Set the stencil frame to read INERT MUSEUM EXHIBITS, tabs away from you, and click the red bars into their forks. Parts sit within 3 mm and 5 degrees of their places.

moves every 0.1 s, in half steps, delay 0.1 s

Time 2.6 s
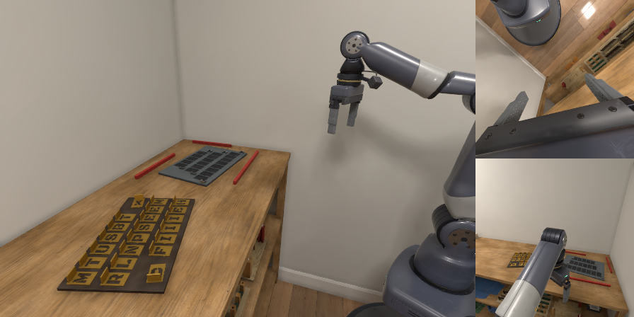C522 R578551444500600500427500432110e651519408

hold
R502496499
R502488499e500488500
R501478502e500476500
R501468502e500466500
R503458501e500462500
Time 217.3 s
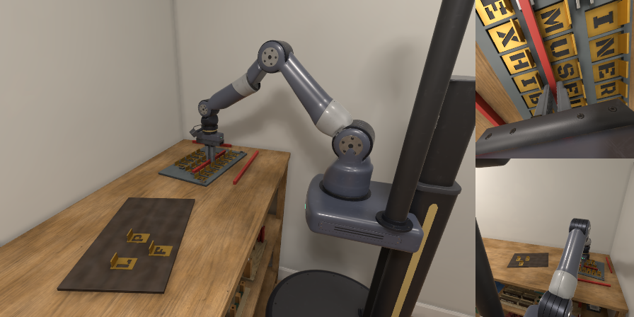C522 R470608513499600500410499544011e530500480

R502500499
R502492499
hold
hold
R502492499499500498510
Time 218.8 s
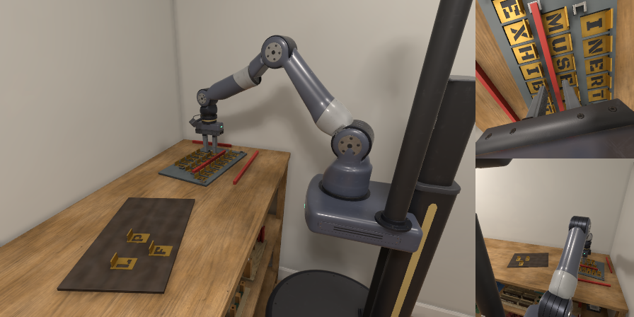C522 R470597516503600501406502534030e534497479

R509494542504464489500
R508498540502464490500
R508498540503464492500
R508498540505462491500
R509498542505462491500
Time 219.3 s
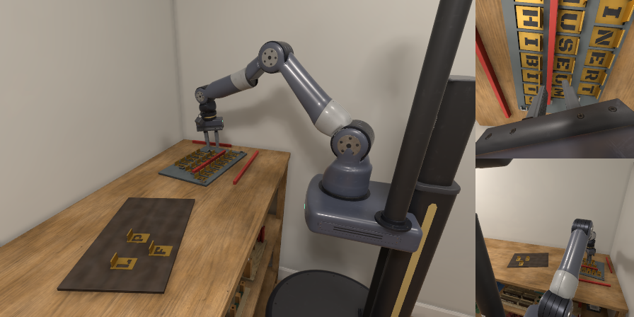C522 R472596528510599507401510501030e531501483

R509500542505464491500
R508498540505464491500
R505498539505464491500
R506498541504464489500
R509498542504464489500
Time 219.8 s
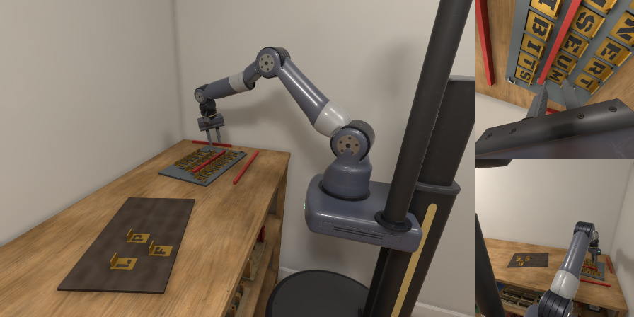C522 R473596539516598515407520468030e530506487

R509498542505464491500
R506498541505462491500
R504498542503462492500
R506498541503464492500
R506498541505464491500
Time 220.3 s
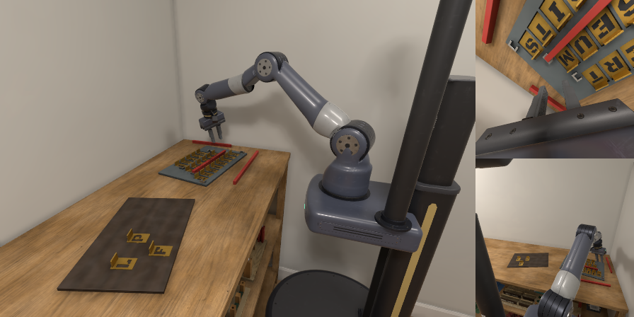C522 R475596549517596523424528441030e529508490

R506498541505464491500
R506498541505464491500
R506498541505464491500
R506500541505462491500
R504504540505464491500
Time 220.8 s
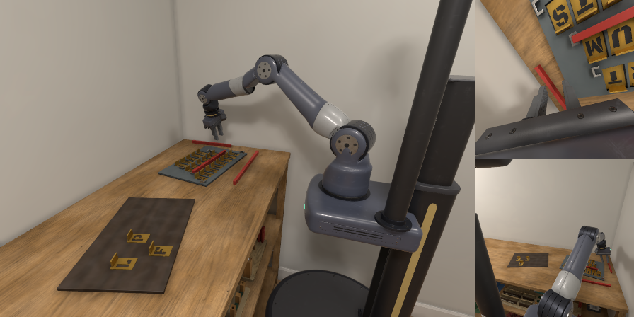C522 R476596561516593533451536421030e530511493

R503510534503468492500
R504518527502476495500
R505522520503484496500
R504522509501490497500
R502512504
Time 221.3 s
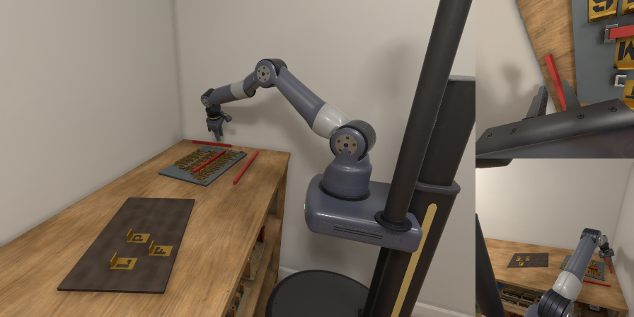C522 R477601569513591538473540413030e530514496

hold
hold
R501498497
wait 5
R466508516503500501489
R432518534503502501500
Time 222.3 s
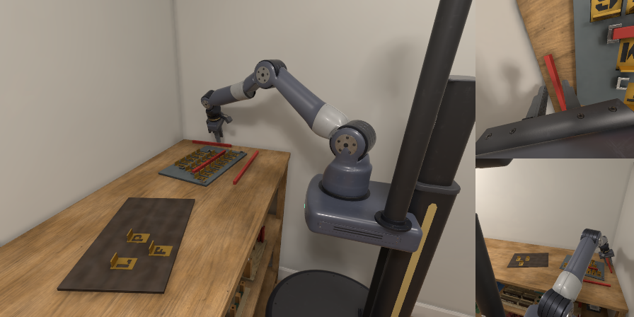C522 R477602569513591538474540412030e530515497

R438532536
R465532528
R486526518
R498518510
R503508505
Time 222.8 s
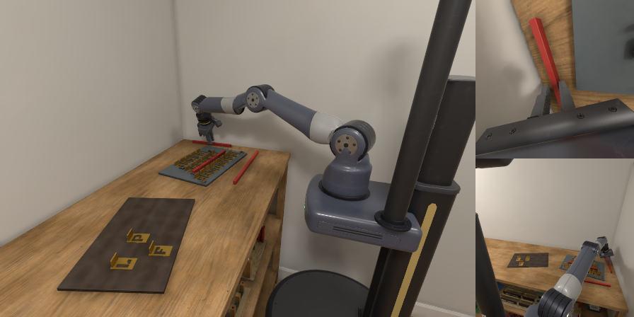C522 R464609576514591539473541413019e522539502

R503502501
hold
R502498499500500500481
R502500499
hold
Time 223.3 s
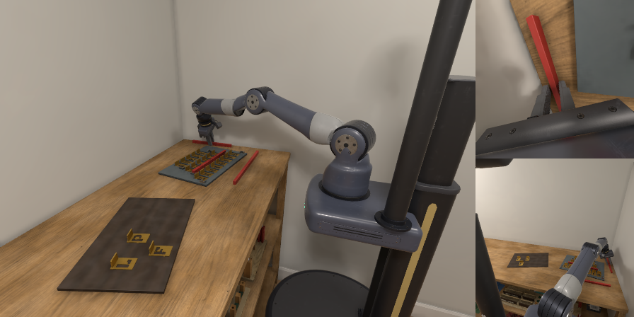C522 R465610577513591539473541413015e522540502

hold
hold
hold
R502474495
R500446491498498501500
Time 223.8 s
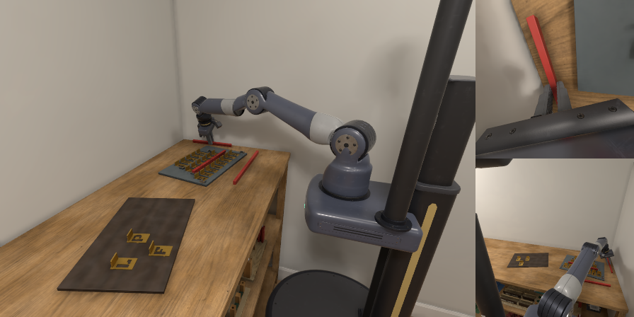C522 R464608577514591539473541413011e522538502

R498432487498494501500
R500446480495486498500
R496464469494476496500
R494480459491468495500
R490492451489464496500
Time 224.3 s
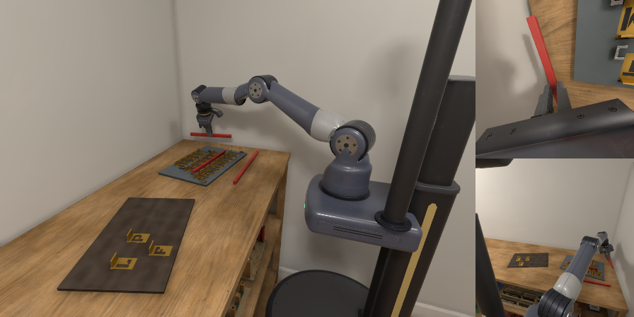C522 R463596571510592537486538409011e524528499

R491498449489464496500
R490498447489464496500
R491498449488464494500
R491498449488464494500
R490500447488464494500
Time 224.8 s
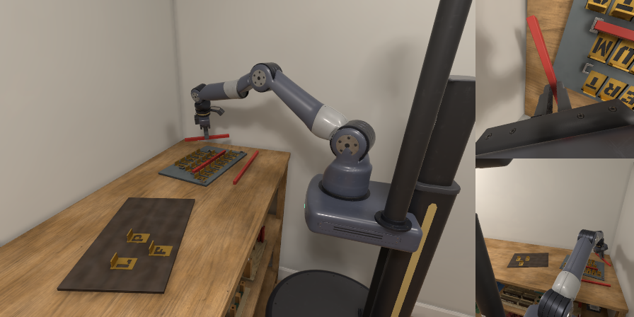C522 R460596558503596529519528406011e526517494

R491498449489464496500
R491500449488464497500
R493498448488464497500
R493498448488466494500
R493498448490466494500
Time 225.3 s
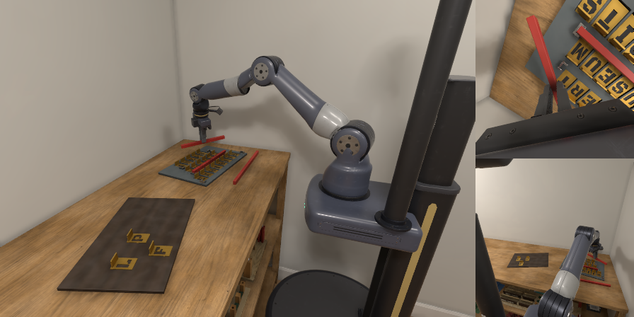C522 R458596544498598519551518416011e526512489

R491498449489464496500
R491500449489464496500
R493498448489464496500
R493500448489464496500
R494504450489464496500
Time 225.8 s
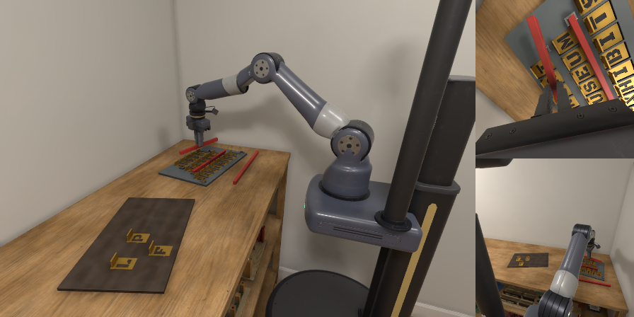C522 R455597529498600509579507439011e525509484

R495510456489470496500
R496514464491476495500
R498518477495484498500
R500516487497490499500
R502510495
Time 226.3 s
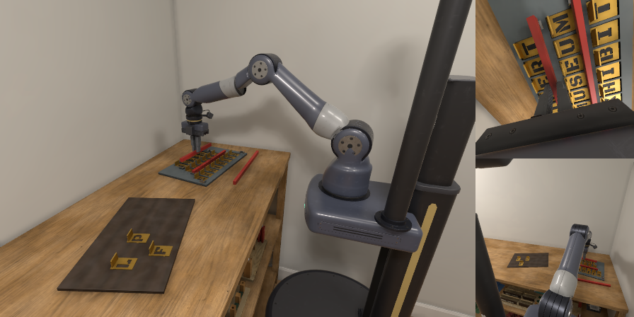C522 R454601520500600502590501456011e523510482

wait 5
R503498501
hold
R503498501
hold
hold
R501506502506500513500
